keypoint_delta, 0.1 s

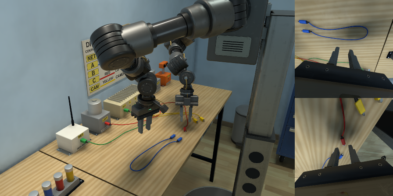R 189 618 1075, -2 96 -29, 100 0 -7, 30. L -14 548 878, -6 99 8, -76 0 -64, 30. Base. Camera 681, 0 42 91, 100 0 0

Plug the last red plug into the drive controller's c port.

R500505499500499500500499501 L500500499499500501499500501 B500500500
